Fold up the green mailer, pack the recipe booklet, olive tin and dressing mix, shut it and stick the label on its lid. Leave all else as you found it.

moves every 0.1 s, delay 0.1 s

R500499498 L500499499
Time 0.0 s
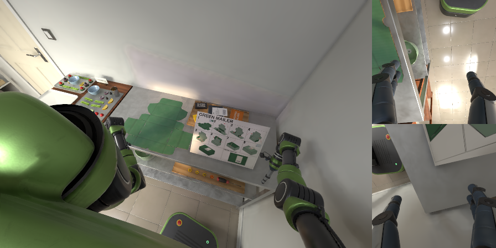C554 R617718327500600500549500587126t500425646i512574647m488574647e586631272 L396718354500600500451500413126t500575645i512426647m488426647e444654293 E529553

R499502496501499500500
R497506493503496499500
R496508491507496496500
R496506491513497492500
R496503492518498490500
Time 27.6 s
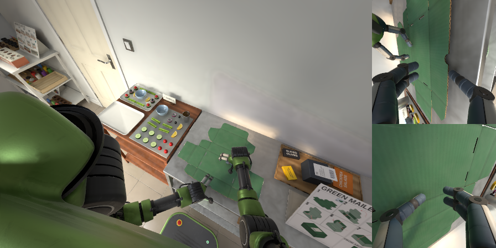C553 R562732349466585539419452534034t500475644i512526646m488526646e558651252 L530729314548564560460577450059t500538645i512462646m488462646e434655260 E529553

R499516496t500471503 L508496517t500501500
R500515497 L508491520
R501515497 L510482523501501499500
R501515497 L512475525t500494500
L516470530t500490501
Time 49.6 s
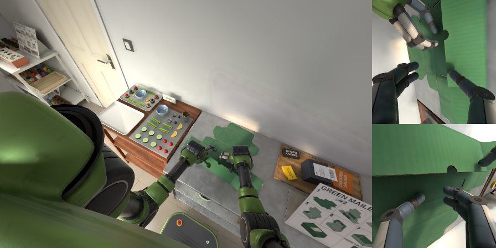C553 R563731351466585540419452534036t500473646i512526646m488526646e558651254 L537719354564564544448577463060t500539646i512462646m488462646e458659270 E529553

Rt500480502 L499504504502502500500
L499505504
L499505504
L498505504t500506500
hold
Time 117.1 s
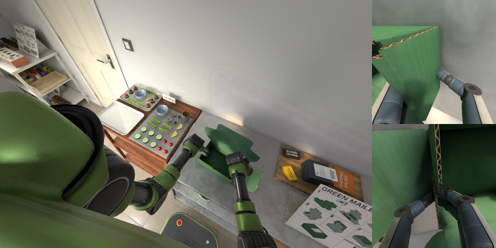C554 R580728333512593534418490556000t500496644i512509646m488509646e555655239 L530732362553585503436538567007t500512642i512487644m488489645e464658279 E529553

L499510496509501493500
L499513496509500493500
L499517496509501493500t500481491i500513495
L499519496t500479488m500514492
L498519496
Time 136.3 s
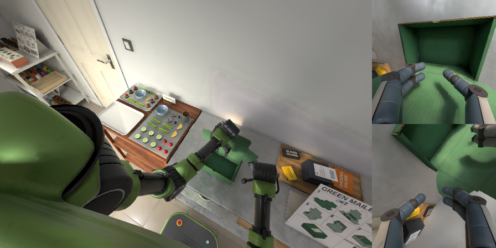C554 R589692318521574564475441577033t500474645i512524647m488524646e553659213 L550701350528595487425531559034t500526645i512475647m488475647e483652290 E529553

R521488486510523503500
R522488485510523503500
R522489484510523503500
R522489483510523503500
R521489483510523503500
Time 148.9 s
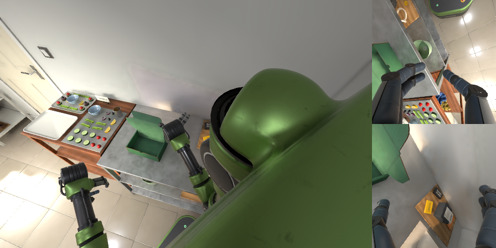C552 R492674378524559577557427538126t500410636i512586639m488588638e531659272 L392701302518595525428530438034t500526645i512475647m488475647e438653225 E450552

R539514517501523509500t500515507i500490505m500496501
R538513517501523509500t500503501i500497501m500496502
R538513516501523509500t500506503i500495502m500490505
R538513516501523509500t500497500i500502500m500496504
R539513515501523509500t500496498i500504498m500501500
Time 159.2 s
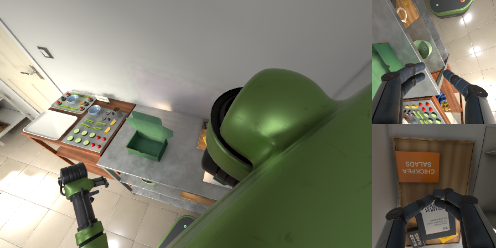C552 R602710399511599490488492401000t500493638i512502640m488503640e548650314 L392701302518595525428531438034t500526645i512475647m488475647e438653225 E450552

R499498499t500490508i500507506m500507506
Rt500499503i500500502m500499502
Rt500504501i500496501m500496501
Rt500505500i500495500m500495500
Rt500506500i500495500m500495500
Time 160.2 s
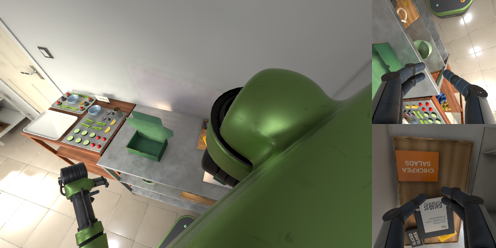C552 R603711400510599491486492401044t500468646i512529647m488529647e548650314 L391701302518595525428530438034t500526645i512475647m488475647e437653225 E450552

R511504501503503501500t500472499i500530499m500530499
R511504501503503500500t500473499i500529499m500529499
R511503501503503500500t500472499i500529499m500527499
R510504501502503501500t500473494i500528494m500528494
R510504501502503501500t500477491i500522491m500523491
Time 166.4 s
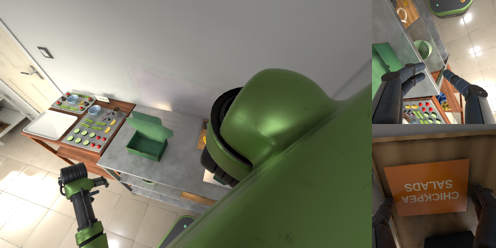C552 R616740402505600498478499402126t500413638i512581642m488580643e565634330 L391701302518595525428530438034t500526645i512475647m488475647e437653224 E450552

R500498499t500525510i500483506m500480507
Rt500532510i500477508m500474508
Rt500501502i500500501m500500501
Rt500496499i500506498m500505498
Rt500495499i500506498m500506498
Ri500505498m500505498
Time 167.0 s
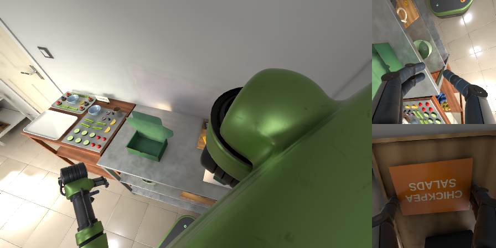C552 R616740402506600498478499402126t500420643i512578644m488578644e565634330 L391701302518595525428530438034t500526645i512475647m488475647e437653225 E450552

R499500496500500501500t500497499i500501499m500503498
R499500494500500502500
R499501493i500499500
R499501493500500502500t500501500m500500499
R499501494t500503501m500499501
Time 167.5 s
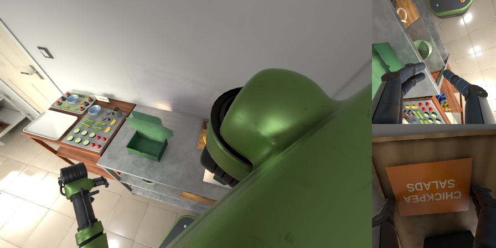C552 R616740401504600498478499402126t500415641i512580643m488582642e565634329 L391701302518595525428530438034t500526645i512475647m488475647e437653225 E450552

Rm500498501
Rt500504502
Rt500505502m500498501
Rm500498501
Rt500505502
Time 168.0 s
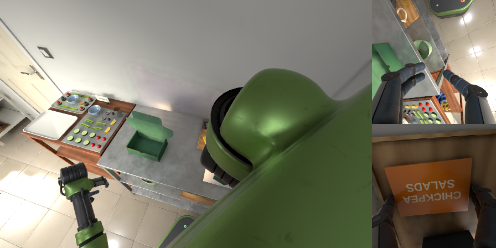C552 R616740401503600498478499402126t500417641i512580643m488581643e566635329 L391701302518595525428530438034t500526645i512475647m488475647e437653225 E450552

Rt500503501
Rt500510504i500493503m500492503
Rt500522508i500483506m500482506
Rt500535509i500473508m500472508
Rt500534508i500474507m500474507
R499500497499500501500t500543508i500465507m500465507
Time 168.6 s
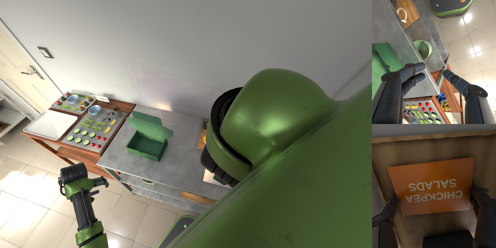C552 R616740401503600499478499402126t500423643i512576645m488576645e566635329 L391701302518595525428531438034t500526645i512475647m488475647e437653225 E450552

R499495498t500542507m500464507
R499490500i500465506
R500485501t500542507
R501478503
R501473502
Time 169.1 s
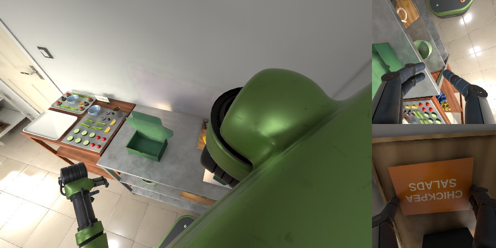C552 R615736401502600498478498402126t500424643i512575645m488575645e563638326 L391701302518595525428530438034t500526645i512475647m488475647e437653224 E450552

R500466501
R500460501
R500465500
R500477499
hold
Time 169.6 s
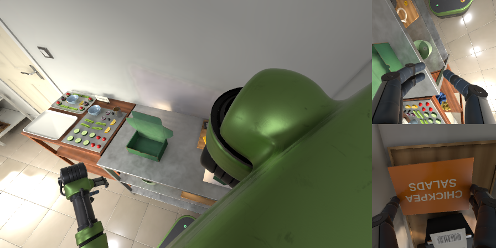C552 R616724402503600498478498402126t500424643i512575645m488575645e559643321 L391701302518595525428530438034t500526645i512475647m488475647e437653225 E450552

hold
hold
hold
hold
R492478500500496499500
R482459500500491499500
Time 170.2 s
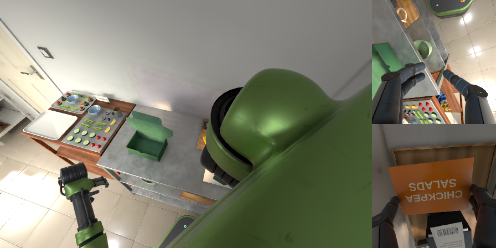C552 R615722402502600497479498402126t500424643i512575645m488575645e558643321 L391701302518595525428530438034t500526645i512475647m488475647e437653224 E450552

R466448499500486499500
R452453495499484500500
R442462493499483501500
R436468491498483502500
R434473490498483502500
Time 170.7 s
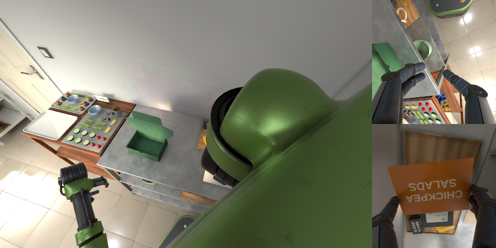C552 R597704401504600498500498400126t500424643i512575645m488575645e547651313 L391701302518595525428530438034t500526645i512475647m488475647e437653225 E450552

R433476490498484502500
R432478489499484502500
R432478489499485502500
R431477488500485501500
R431477488500485501500
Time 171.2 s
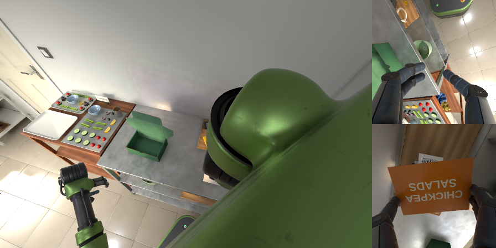C552 R569694397503600497522496403126t500424643i512575645m488575645e537655304 L391701302518595525428530438034t500526645i512475647m488475647e437653225 E450552

R432476488501485501500
R432476487501485501500
R433476486502484501500
R433476485502484501500
R433475485503484501500
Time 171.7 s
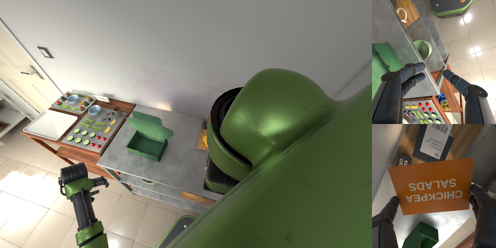C552 R541685393504600500543498410126t500424643i512575645m488575645e530658297 L392701302518595525428530438034t500526645i512475647m488475647e438653225 E450552

R433475484504485501500
R433475483505484501500
R434475481505484501500
R434475480505484502500
R435476479505484502500
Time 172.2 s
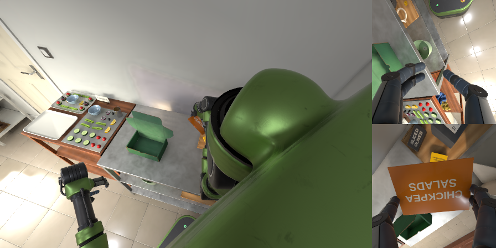C552 R514674386503600507562504422126t500424643i512575645m488575645e526658291 L392701302518595525428530438034t500526645i512475647m488475647e438653225 E450552

R434478479506484502500
R434480479506483502500
R433483478507483502500
R433485478507483502500
R433490478506483502500
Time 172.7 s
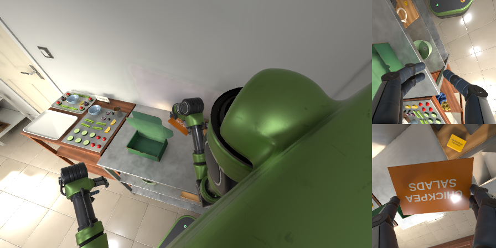C552 R487667378498599516579511439126t500424643i512575645m488575645e523659288 L392701302518595525428530438034t500526645i512475647m488475647e438653225 E450552

R432495479506483502500
R432504481505484502500
R432512484504484502500
R435523488503486501500
R438532492501487500500
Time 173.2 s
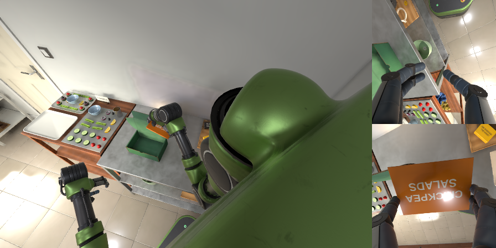C552 R459669371493597522590516459126t500424643i512575645m488575645e520659289 L392701302518595525428530438034t500526645i512475647m488475647e438653225 E450552

R444542496499490498500
R449548500498491497500
R456555504497494497500
R462559507495495497500
R469563510493498496500
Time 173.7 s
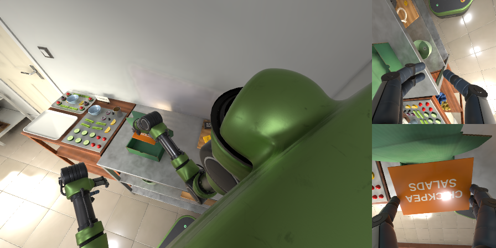C552 R438689371495598517595511470126t500424643i512575645m488575645e514657294 L392701302518595525428530438034t500526645i512475647m488475647e438653225 E450552

R475565513491499496500
R481566515490501496500
R487566515490503496500
R493564511493503497500
R497562506496502499500
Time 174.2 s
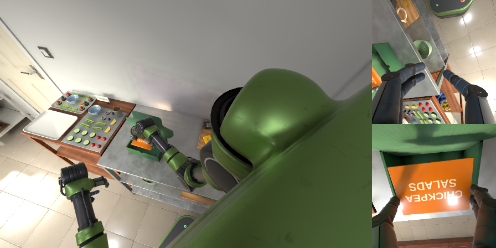C552 R430719377501600503595500468126t500424643i512575645m488575645e504653304 L392701302518595525428530438034t500526645i512475647m488475647e438653224 E450552

R501560502
R502556501
R503546500
R502534500
R501519499
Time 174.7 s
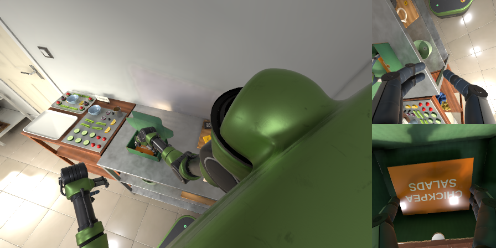C552 R430738377501600502595500468126t500424643i512575645m488575645e500650310 L392701302518595525428530438034t500526645i512475647m488475647e438653224 E450552

R501508499i500464506m500466506
hold
hold
R501499499
hold
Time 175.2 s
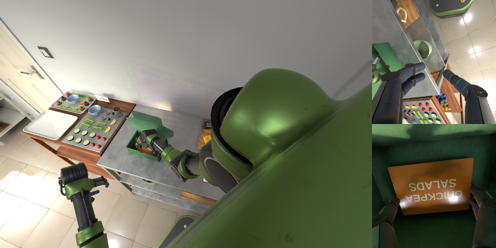C552 R430740377501600503595500468126t500424643i512574645m488575645e499650311 L392701302518595525428530438034t500526645i512475647m488475647e438653225 E450552

hold
Rt500521506i500482505m500483505
R500498499t500499500i500500501m500500501
Rt500499500i500501500m500501500
Rt500498500i500502500m500502500
Rt500497500i500503499m500503499
Rt500494497i500506496m500506497
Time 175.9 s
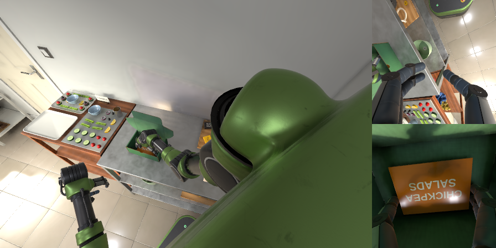C552 R430740377501600503595500468126t500421643i512577645m488578645e499650311 L392701302518595525428530438034t500526645i512475647m488475647e438653225 E450552

Rt500493495i500507495m500507495
Rt500496496m500505496
Rt500498498i500503498m500503498
Rm500501500
R501497499t500500501
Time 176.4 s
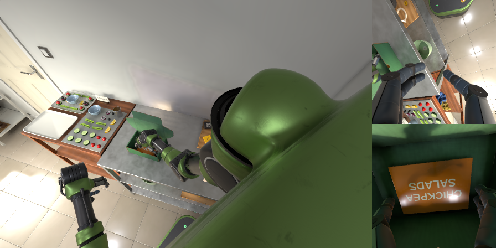C552 R430740377501600503595500468126t500414639i512584640m488585640e499650311 L392701302518595525428530438034t500526645i512475647m488475647e438653224 E450552

R501495499
R500481498
R500460497
R503441495500501500500
R510433492500502500500
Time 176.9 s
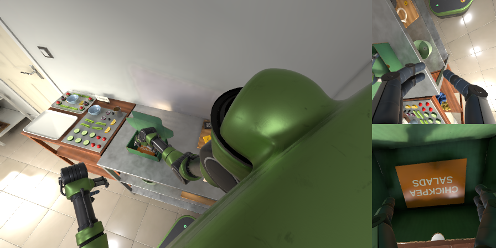C552 R430730377501600503595500467126t500414640i512584640m488584641e502652307 L392701302518595525428530438034t500526645i512475647m488475647e438653224 E450552

R525441486500504500500
R543457480500507499500
R558473476499510499500
R566484474499513499500
R570489475499514500500
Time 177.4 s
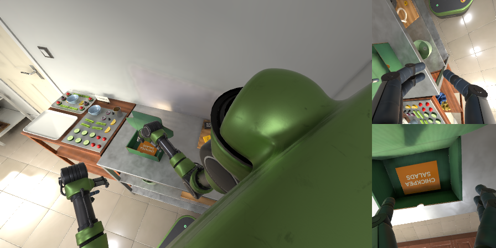C552 R446713370501600503591500458126t500414640i512584640m488584641e516658293 L392701302518595525428531438034t500526645i512475647m488475647e438653225 E450552

R571493475500516500500
R572496478500518499500
R572499480500520499500
R572501483500521499500
R572502484500521499500
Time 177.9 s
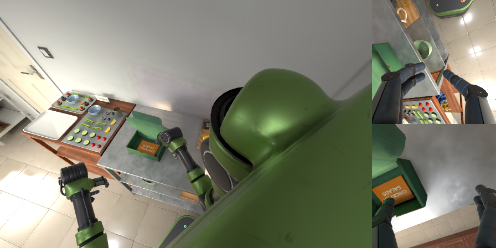C552 R476711362501600502577501436126t500414640i512584640m488584641e530659273 L392701302518595525428531438034t500526645i512475647m488475647e438653225 E450552

R560502487500518499500
R538502491
R517501495
hold
hold
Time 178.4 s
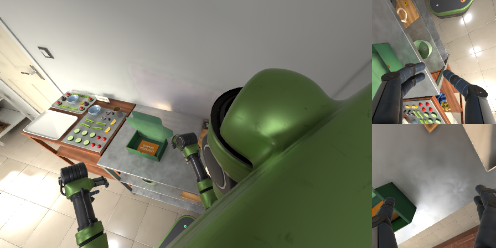C552 R491712359502600502566500425126t500414640i512584640m488584641e532657264 L392701302518595525428530438034t500526645i512475647m488475647e438653225 E450552

hold
hold
hold
R501499499
R502500500
hold
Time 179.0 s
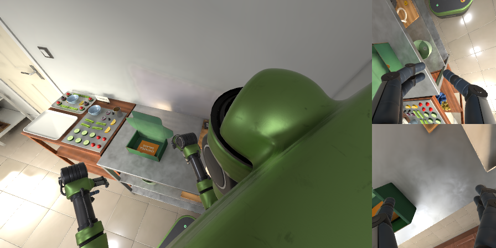C552 R491712359502600502566500425126t500414640i512584640m488584641e532657263 L392701302518595525428530438034t500526645i512475647m488475647e438653225 E450552

hold
hold
hold
B504501500
B514506500
R499499499500501500500 B527512500
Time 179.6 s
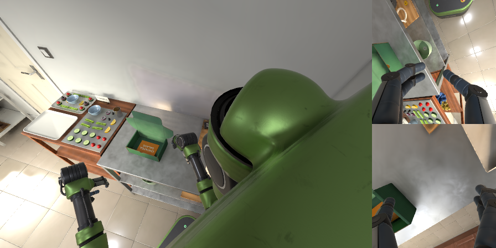C552 R491712359502600502566500425126t500414640i512584640m488584641e530658264 L391701302518595525428530438034t500526645i512475647m488475647e435653226 E450552

R496500500 B539516500
B544518500
B543518500
B535515500
B523509500
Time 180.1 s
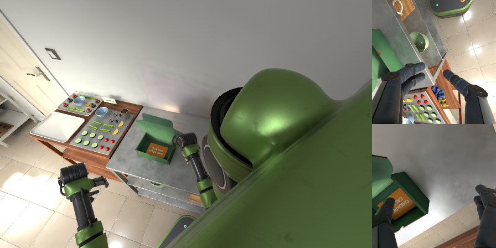C552 R492712359503600502565499424126t500414640i512584640m488584641e533657263 L392702302519595525428531438034t500526645i512475647m488475647e438653225 E450552

hold
hold
hold
hold
hold
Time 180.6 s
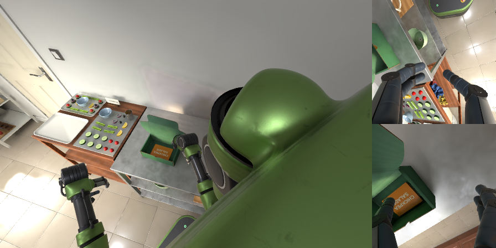C552 R490711359502600502565500424126t500414640i512584640m488584641e530657264 L391701302518595526428530438034t500526645i512475647m488475647e436653226 E450552

hold
hold
hold
hold
hold
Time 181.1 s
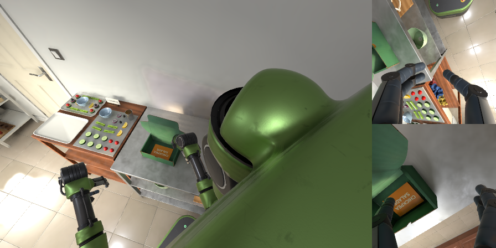C552 R492712359503600502565500424126t500414640i512584640m488584641e533657263 L392702302519595525428531438034t500526645i512475647m488475647e439653224 E450552

hold
hold
hold
R519504491497502495500t500509505i500495504m500491505
R541507483493504491500t500514506i500489506m500486506
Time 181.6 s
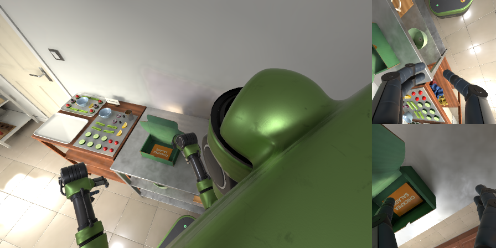C552 R491712359503600502565500424126t500415640i512584640m488584641e532657263 L392701302518595525428530438034t500526645i512475647m488475647e438653225 E450552

R559510480491506488500t500514505i500489506m500487505
R565511484491508487500t500511502i500488503m500489502
R566511497493510487500t500512501i500490502m500488501
R564512511495512487500t500512500i500487500m500488500
R559511527498514489500t500512500i500488500m500488500
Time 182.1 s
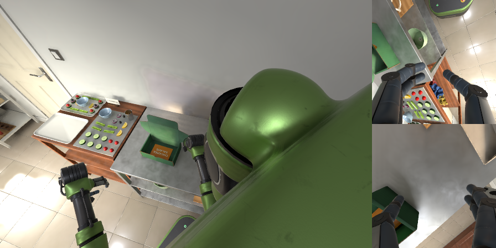C552 R515716354518598490556481419114t500435646i512568647m488564647e528657261 L392701302518595525428530438034t500526645i512475647m488475647e437653225 E450552

R554511539500515490500t500511500i500489500m500488500
R549509548502515493500t500511500i500488500m500488500
R545507553504514495500t500510500i500488500m500489500
R543505556505514497500t500504500i500490500m500495500
R541504557506514498500t500504500i500495500m500497500
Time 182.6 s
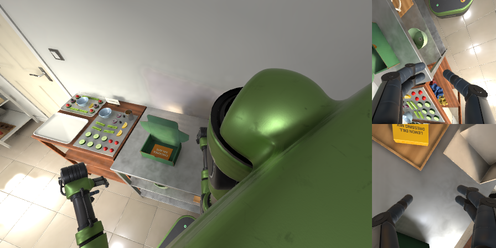C552 R536721371525596486536477409080t500451646i512549647m488547647e526659279 L392701302518595525428530438034t500526645i512475647m488475647e438653225 E450552

R540503558507514500500i500499500m500498500
R539502557508514501500t500508500i500496500m500493500
R539502557508514502500t500502500i500498500m500498500
R539501557508514503500t500499500i500499500m500501500
R540501557508514503500
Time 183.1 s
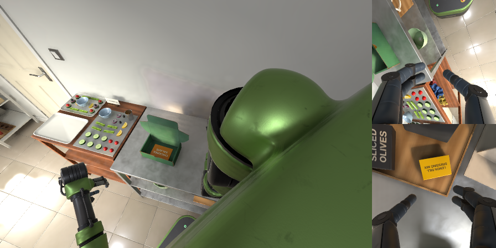C552 R553723395522597489516485402070t500457646i512544647m488543647e530657301 L392701302518595525428530438034t500526645i512475647m488475647e438653225 E450552

R540500556509513503500m500502500
R540499555510511502500
R538498552510509501500
R527497537
hold
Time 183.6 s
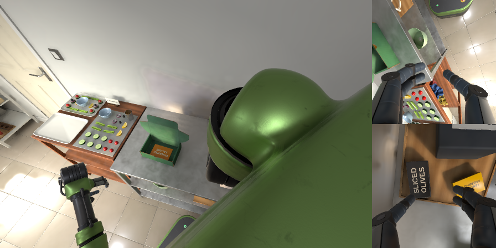C552 R569723418517599497500497400074t500454646i512545647m488545647e537648322 L392701302518595525428530438034t500526645i512475647m488475647e438653224 E450552

R504498505
hold
hold
R500499498501500500500
R500499499
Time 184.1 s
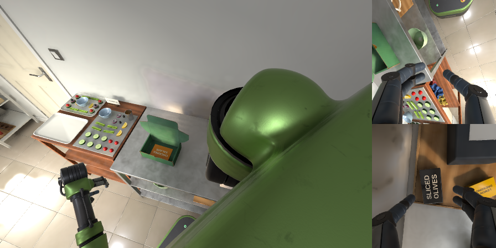C552 R571723422517598499499499400074t500454646i512545647m488545647e538648323 L392701302518595525428530438034t500526645i512475647m488475647e438653225 E450552

hold
R499506500
R497520502
R497531502
R497535502
